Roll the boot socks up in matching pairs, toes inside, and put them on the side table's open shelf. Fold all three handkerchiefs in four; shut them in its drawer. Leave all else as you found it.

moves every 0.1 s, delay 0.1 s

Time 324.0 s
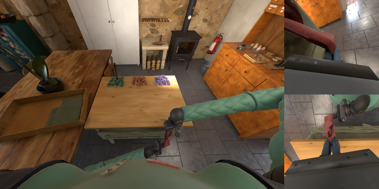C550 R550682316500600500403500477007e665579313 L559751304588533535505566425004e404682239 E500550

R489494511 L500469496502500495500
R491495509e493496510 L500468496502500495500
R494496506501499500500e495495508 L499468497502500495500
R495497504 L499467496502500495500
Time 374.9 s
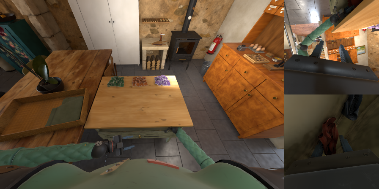C550 R550754375435526572436431467054e616676231 L486681293588538530485464592051e323616253 E500550

R501499499509497492500
R501499499509497491500
R501499500509497490500
R501499499509496490500
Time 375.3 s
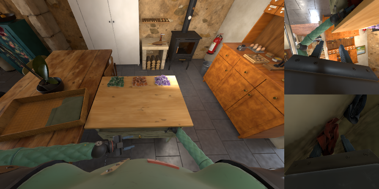C550 R550754375435526572429445456058e613677230 L486681293588538530485464592051e323616253 E500550

R502498497509496492500
R504498495509497493500
R506498492507498495500
R509497490504499496500
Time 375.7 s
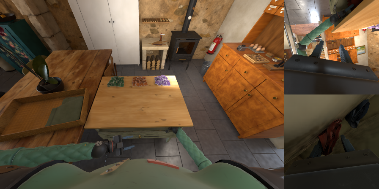C550 R551754373435524572426461446058e611678226 L486681293588538530485464592051e323616253 E500550

R512497489502500498500
R513497487
R513497486
R513496486
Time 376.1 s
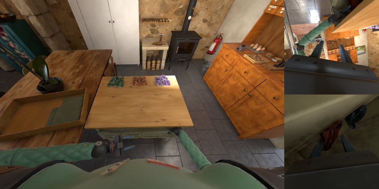C550 R555753369435524572425464445058e612677222 L486681294588538530485464592051e323616253 E500550

R513497485
R513497486
R512497488
R510498489
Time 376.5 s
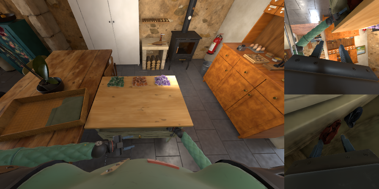C550 R561752363435524572425464445058e616675216 L486681294588538530485464592051e323616253 E500550

R507498492
R505498494
hold
hold
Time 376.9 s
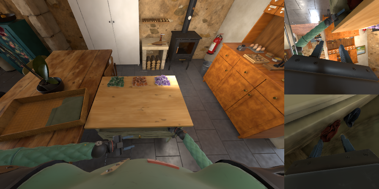C550 R564752360435524572425464445058e617674214 L486681294588538530485464592051e323616253 E500550

hold
hold
R501499495501499500500e503498500
R501498488502499499495
R502497478503498498500
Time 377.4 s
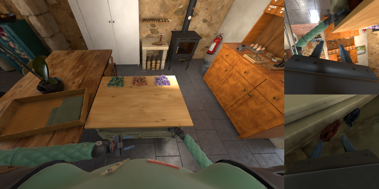C550 R564752359435524572425464444058e618674213 L486681294588538530485464592051e323616253 E500550

R502497468504497497496
R503496460506496496500
R502495455507495496496
R500491454507495496500
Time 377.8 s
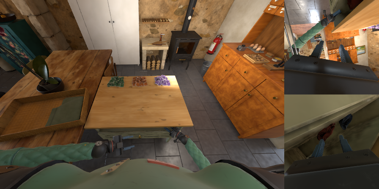C550 R565750344433523570426473438045e617671198 L486681294588538530485464592051e323616253 E500550

R498488455507494496500e504487466
R496484457507494495500e508485468
R494480459507494495496
R491476460507493495500
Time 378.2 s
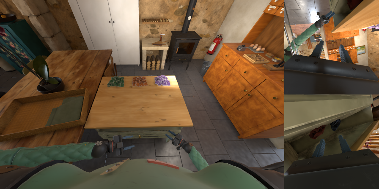C550 R563745325428521567430485430041e620664183 L486681294588538530485464592051e323616254 E500550

R490472464506493495500
R489469467505493496500
R490467472505493497500
R490463477504493497500
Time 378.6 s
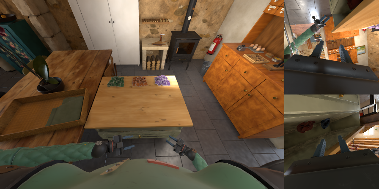C550 R559733311424521561437496422041e626655172 L486681294588538530485464592051e323616254 E500550

R490460483502493498496
R491457489501494499500e534476502
R491454493500494500495e537475507
R492455495500494499500
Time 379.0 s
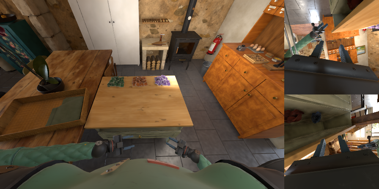C550 R554715305419523554445500417036e640644171 L486681294588538530485464592051e323616254 E500550

R491454496500493499500
R490453498501493499500
R490455502501493497497
R490455506502492495500
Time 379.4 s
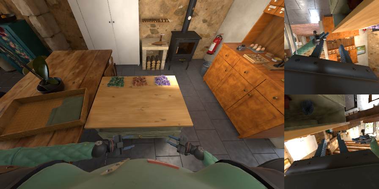C550 R550696304415524546453501412033e657632180 L486681294588538530485464592051e323616254 E500550

R490456509503491495500
R489459511504491494500
R489460514504491493497
R490462514504491493500
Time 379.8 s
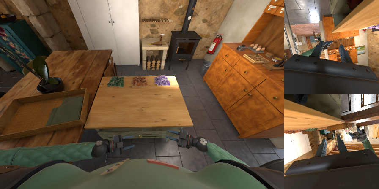C550 R545678308412531536465509407030e675620203 L486681294588538530485464592051e323616254 E500550

R492469511503492494500
R494477507503494495500
R496485503502497497500
R498493501
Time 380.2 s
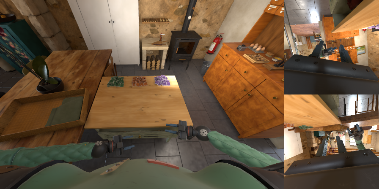C550 R542667312412537529476516404030e682612217 L486681294588538530485464592051e323616253 E500550

R499497499500499500500
R499499499
hold
hold
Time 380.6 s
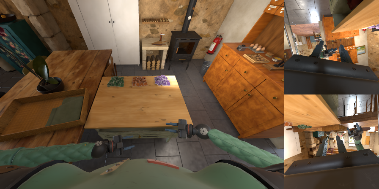C550 R542666313412538528477516404030e681612218 L486681294588538530485464592051e322616253 E500550

hold
R499498499
hold
R499499499
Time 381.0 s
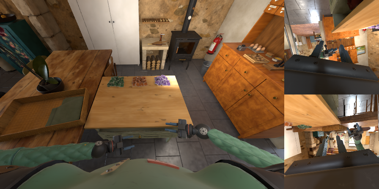C550 R541665313412537528477516404030e681612218 L486681294588538530485464592051e322616253 E500550

R499499499
hold
hold
L499499500
L499500504498498500500
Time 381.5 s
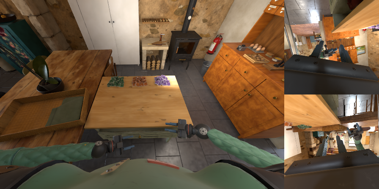C550 R541666313412537528477516404030e681613218 L486681294588538530485464592051e322616253 E500550

L499501510496495499500
L499503517494492499500
L498505525492490500500
L497505534489486499500
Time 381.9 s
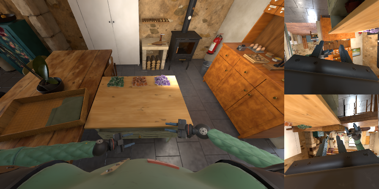C550 R541665313412537528477516404030e681613218 L486682302584540535475472593051e324618255 E500550

L496506539487482498500
L495507544485479498500
L493507548483477497500e512513516
L491507553481474495500e513513518
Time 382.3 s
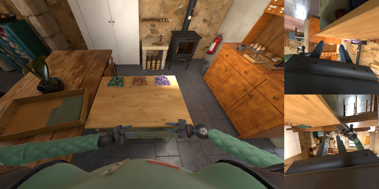C550 R541666313412537528477516404030e681613218 L484685318575546547452490587051e327622257 E500550

L489507556480471494500e515515519
L487507557479468493500e517517519
L486505554478467491500e518517520
L484504553477464490500e520517522
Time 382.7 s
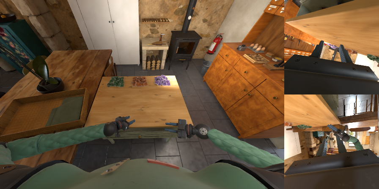C550 R541666313412537528477516404030e681613217 L479689342557556560420520557051e333628264 E500550

L484502551477463489500e521516524
L484501546477462489500e522516524
L484498541478461488500e524516525
L486497536478461488500e524515525
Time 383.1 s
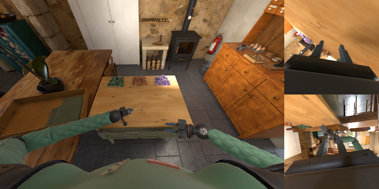C550 R541666313412537528477516404030e681612217 L473690363533571563411545496051e341635273 E500550

L487495530478461488500e525513526
L489492524479462489500e525511525
L492489520480463490500e526511525
L494487515481465491500e526509525
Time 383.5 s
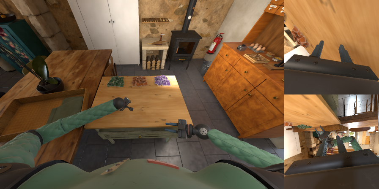C550 R541666312412537528477516404030e681612217 L468687376512587548445546431051e353641285 E500550

L496486510481467493500e524508524
L497484507482469494500e524506524
L499483504484472495500e522505522
L500482502485475496500e521505520
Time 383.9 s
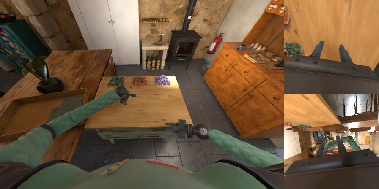C550 R541666312412537528477516404030e681612217 L466682380504596529483530406051e360643292 E500550

L501481500486477497500e521504519
L501482499488481499500e519503517
L501483498489484500500e517502515
L501486497491487500500e514501512
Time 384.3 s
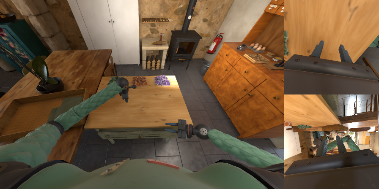C550 R541665312412537528477516404030e681612217 L467674380500600509517509402051e369645300 E500550

L500487498493489500500e511501510
L500490498495492500500e509501508
L499493499497495500500
L499496499498498500500
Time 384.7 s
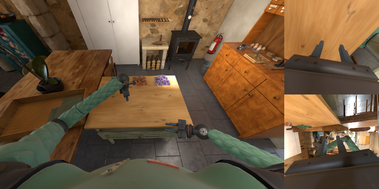C550 R541666312412537528477516404030e681612217 L468671379500600501529501404051e371645302 E500550

hold
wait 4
L498498499
hold
L498499499
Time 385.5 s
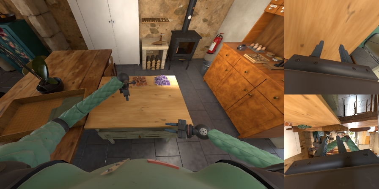C550 R541666312412537528477516404030e681612217 L467670379500600500530500405051e372645303 E500550

hold
hold
hold
R499499500501499500500
R498500501503498499500
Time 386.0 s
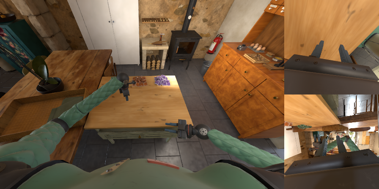C550 R541666312411537527477517404030e681613217 L467670379500600500530500405051e372645303 E500550

R497500501504497498500
R497501502506496497500
R496502503508495496500
R495503504510493495500
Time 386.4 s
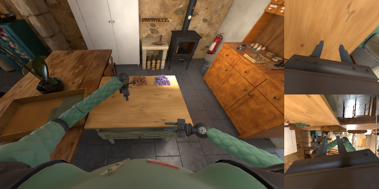C550 R540666313411538526482524405030e680614217 L467670379500600500530500405051e372645303 E500550

R495503505512492495500e495511511
R494504507513491494500
R493505508515489493500
R493505509516488493500
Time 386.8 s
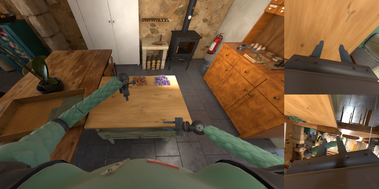C550 R538668316412541522497542409030e678618221 L467670379499600500530500405051e372645303 E500550

R493505510517487493500
R492506511519486492500
R491506512520484491500
R491506514521483491500
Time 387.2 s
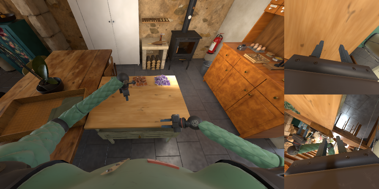C550 R535672321413546516520564426030e675625227 L467670379499600500530500405051e372645303 E500550

R491507515521483491500
R491506517522481490500e485520526
R490506518523480489500e483520529
R491506519523479489500e483518531
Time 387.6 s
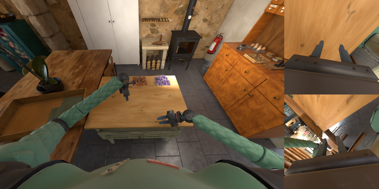C550 R531675329417556508550579463030e668634239 L467670379499600500530500405051e372645303 E500550

R491507519523478489500e484516533
R492507520523477489500e483514535
R493506521523475488500e482513537
R494505521521475488500e482510537
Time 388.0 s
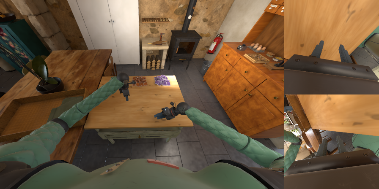C550 R528678337425566502566575505030e663638249 L467670379499600500530500405051e372645302 E500550

R495505521521474488500e482508539
R496505521520472487500e481507540
R498503521518472487500e481505539
R498501523518472487500e480503540
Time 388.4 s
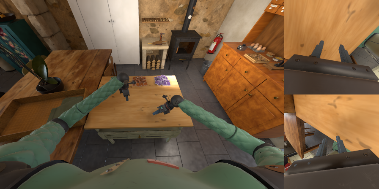C551 R527681347438579496565554553030e657641264 L467670379499600500530500405051e372645302 E500550

R499500523516473487500e481501539
R500498523515473487500e481499539
R501495523513474488500e482497537
R502494522512475488500e482496536
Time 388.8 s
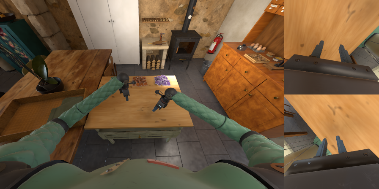C551 R527681358458591494540524588030e648641283 L467670379500600500530500405051e372645302 E500550

R502492522510476488500e482495534
R502491522509477488500e482494533
R502490520508478489500e483493531
R502489519507480490500e485493529
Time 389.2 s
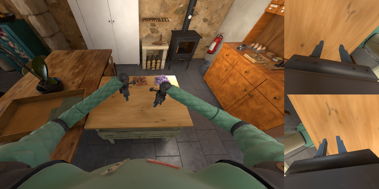C551 R528678367476597495509507599030e642638296 L468670378500600500530500405051e372645302 E500550

R503489517505482490500e486492527
R502489515504484491500e486492524
R502489514504486492500e487493521
R502490512503488493500e489494518
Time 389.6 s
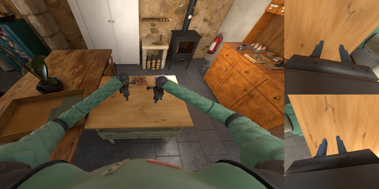C551 R530674375490600498485501599030e638634305 L468670378500600500530500405051e372645301 E500550

R502490510502490494500e489494516
R502492507502492495500e491495513
R501493505502494496500e493496511
R501495503501496497500e493498508
